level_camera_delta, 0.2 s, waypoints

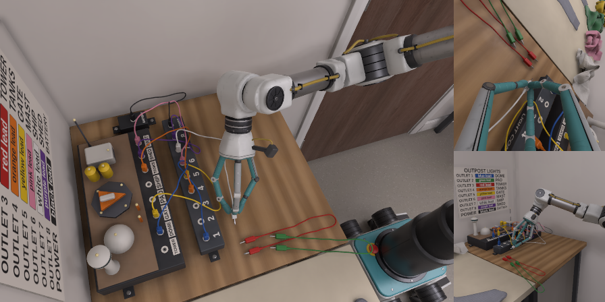R 55 751 277, 1 78 -63, -86 -32 -40, 4, tips 0 -10 199, 2 1 197, -10 8 199. Base. Camera 802, 4 86 51, 100 -5 0

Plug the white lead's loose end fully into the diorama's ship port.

R499487501500499501496t500508498i496497499m509492496 B500500500
